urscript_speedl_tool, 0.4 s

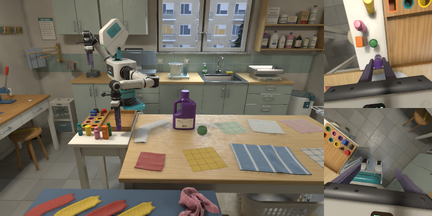R -641 295 1791, 0 100 0, -49 0 87, 128. L -294 583 1203, 0 100 0, 1 0 100, 32. Base. Camera 681, 0 37 93, 100 0 0

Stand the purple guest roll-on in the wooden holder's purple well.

speedl(in_tool([0.000, 0.000, 0.000, 0.00, 0.00, 0.00]), a=5) # right
rq_move(0) # right
speedl(in_tool([0.066, 0.119, -0.049, 0.00, 0.00, 0.00]), a=5) # left
rq_move(198) # left
set_base([0.000, 0.000, 0.000])
